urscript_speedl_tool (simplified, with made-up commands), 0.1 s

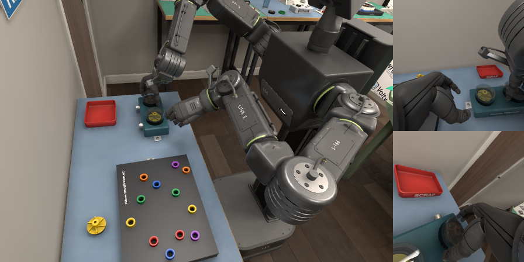R -110 521 698, 1 100 -1, -69 1 72, 69, tips 12 -1 104, 20 80 105, 6 80 106, -8 34 56, -18 33 50. L -12 462 544, -31 82 47, 84 1 54, 24, tips 13 -14 105, 13 -64 105, 5 -37 62, -8 -34 56, -18 -33 50. Base. Camera 582, 7 69 72, 99 -11 0

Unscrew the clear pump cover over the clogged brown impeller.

right: speedl(in_tool([0.003, -0.005, -0.001, -0.02, 0.03, 0.16]), a=5)
right: rq_move(38)
right: set_thumb([0.000, 0.000, 0.000])
right: set_index([0.000, 0.000, 0.000])
right: set_middle([0.000, 0.000, 0.000])
right: set_ring([0.000, 0.000, 0.000])
right: set_little([0.000, 0.000, 0.000])
left: speedl(in_tool([-0.002, -0.001, -0.001, 0.00, 0.00, 0.00]), a=5)
left: rq_move(181)
left: set_thumb([0.000, 0.000, 0.000])
left: set_index([0.000, 0.000, 0.000])
left: set_middle([0.000, 0.000, 0.000])
left: set_ring([0.000, 0.000, 0.000])
left: set_little([0.000, 0.000, 0.000])
set_base([0.000, 0.000, 0.00])
